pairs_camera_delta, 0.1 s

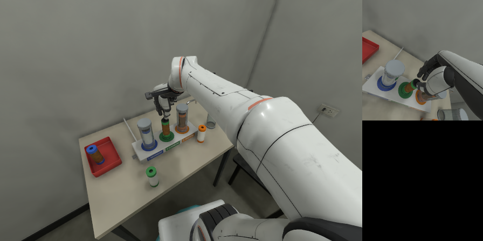R -80 -32 646, -4 71 71, -48 -63 61, 14, tips 21 49 177, 34 84 178, 9 84 178, -14 57 94, -30 56 85. Camera 609, 0 -75 -67

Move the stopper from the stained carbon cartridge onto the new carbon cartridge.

position x=+0 y=+1 z=+2 rotation rx=+0.1 ry=+0.0 rz=+0.0 grip=-1 thumb thumb_x=+0 thumb_y=+0 thumb_z=+0 index index_x=+0 index_y=+0 index_z=+0 middle middle_x=+0 middle_y=+0 middle_z=+0 ring ring_x=+0 ring_y=+0 ring_z=+0 little little_x=+1 little_y=+0 little_z=-1
